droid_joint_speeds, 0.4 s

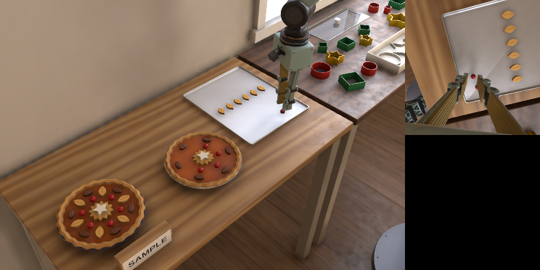R joints 70 42 115 0 22 -48, 270 -648 57, 0 0 -100, -38 -92 0, 29. Torso joints 155. Camera 1292 67 998, -49 -55 -67, -74 67 -1

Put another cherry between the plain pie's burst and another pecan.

[0.00, 0.05, 0.00, 0.00, -0.06, 0.00, 0.83, 0.000]
